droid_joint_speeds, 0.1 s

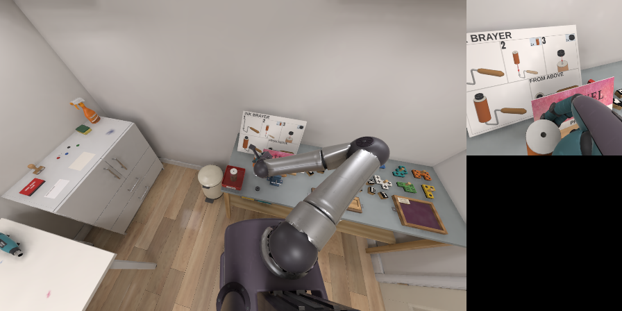R joints 48 77 55 124 29 -69 -12, 531 -1 207, 44 32 -84, 57 -82 -1, 36, tips 15 20 124, 24 69 125, 6 72 126, -10 42 56, -22 42 51. Torso joints 884. Camera 15 151 960, 58 -1 -81, -2 -100 0

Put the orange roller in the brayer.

[-0.08, 0.33, -0.23, -0.19, -0.33, -0.03, 0.09, 0.78, 0.000, 0.000, 0.000, 0.000, 0.000, 0.000, 0.000, 0.000, 0.000, 0.003, 0.012, -0.010, 0.000, 0.000, 0.000, -0.006]
